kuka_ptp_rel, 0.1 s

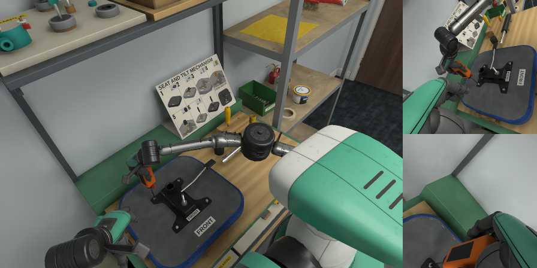R joints 104 -15 -92 43 66 -73 50, 608 156 262, 2 -11 -99, 98 17 0, 35, tips 14 17 124, 22 67 125, 4 68 125, -12 68 121, -28 86 110. L joints 95 96 -50 116 121 -89 -16, 341 338 419, 1 0 -100, -70 71 -1, 96, tips 15 12 123, 21 -106 124, 4 -106 125, -13 -107 122, -28 -104 102. Torso joints 273. Base. Camera -8 368 1027, 55 -46 -69, -69 -72 -8

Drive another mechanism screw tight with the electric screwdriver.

R: PTP_REL {A1 0.05, A2 0.12, A3 0.01, A4 0.24, A5 -0.01, A6 -0.06, A7 0.11}
R: GRIP(19.9)
L: PTP_REL {A1 0.04, A2 0.03, A3 0.05, A4 0.05, A5 0.03, A6 -0.03, A7 0.05}
